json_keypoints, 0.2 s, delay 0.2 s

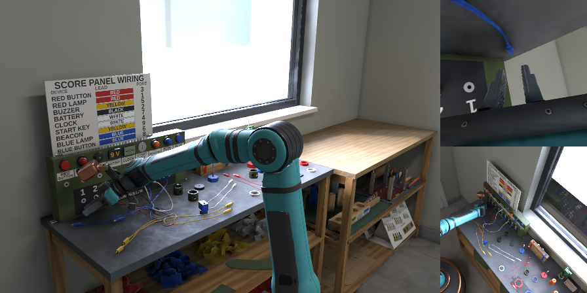R 739 349 910, 37 73 -57, -89 46 0, 25. Camera -524 739 1508, 76 -58 -28, -61 -80 1
{"arm": {"points": [693.6, 261.3, 979.0, 758.4, 338.7, 910.2, 718.7, 359.0, 910.3]}}

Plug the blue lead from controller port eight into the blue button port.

{"arm": {"points": [697.2, 263.0, 976.6, 761.2, 340.8, 907.7, 721.4, 360.9, 907.8]}}
